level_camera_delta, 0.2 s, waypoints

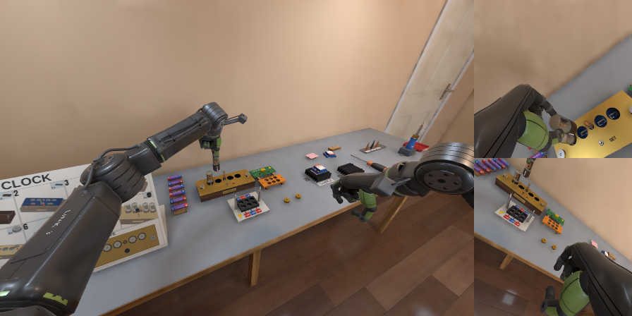R 288 351 315, 1 100 -1, -31 1 95, 17, tips 17 24 106, 17 70 108, 6 44 74, -10 41 66, -22 39 60. L -90 353 605, 1 100 1, 37 0 -93, 12, tips 14 -28 124, 15 -66 126, 7 -45 62, -10 -42 56, -22 -41 51. Base. Camera 1328, 0 52 85, 100 0 0

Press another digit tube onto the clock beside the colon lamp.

R500500500500500500501t500499500i500500500m500500499r500500500l500500500 L503537500500500500488t501488497i502513496m500500500r499500500l501501501 B500500500
